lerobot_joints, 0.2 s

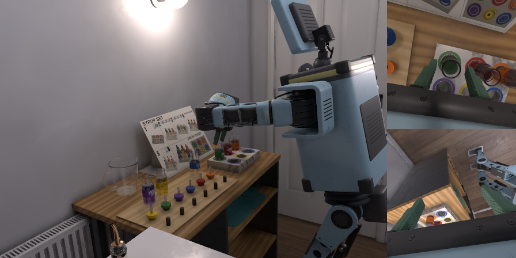R joints 146 93 -118 125 -72 93 130, 313 -394 1095, 2 25 -97, -100 8 0, 110. L joints 97 24 -88 99 65 -87 -97, 516 77 996, 32 4 -95, 13 -99 1, 55. Torso joints 490. Base. Camera -428 1278 1470, 66 -71 -26, -74 -67 -5
{"right_j1.pos": 145.8, "right_j2.pos": 93.3, "right_j3.pos": -117.7, "right_j4.pos": 125.3, "right_j5.pos": -72.0, "right_j6.pos": 93.4, "right_j7.pos": 129.7, "right_grip.pos": 100, "left_j1.pos": 97.4, "left_j2.pos": 23.8, "left_j3.pos": -88.1, "left_j4.pos": 99.0, "left_j5.pos": 65.1, "left_j6.pos": -87.4, "left_j7.pos": -97.0, "left_grip.pos": 50, "t1.pos": 490.0, "forward.pos": 0.0, "left.pos": 0.0, "turn_left.pos": 0.0}

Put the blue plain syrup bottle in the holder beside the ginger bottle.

{"right_j1.pos": 145.8, "right_j2.pos": 93.1, "right_j3.pos": -117.7, "right_j4.pos": 125.4, "right_j5.pos": -72.0, "right_j6.pos": 93.3, "right_j7.pos": 129.9, "right_grip.pos": 100, "left_j1.pos": 98.5, "left_j2.pos": 28.0, "left_j3.pos": -86.9, "left_j4.pos": 101.5, "left_j5.pos": 66.9, "left_j6.pos": -88.2, "left_j7.pos": -99.1, "left_grip.pos": 50, "t1.pos": 490.1, "forward.pos": 0.0, "left.pos": 0.0, "turn_left.pos": 0.0}
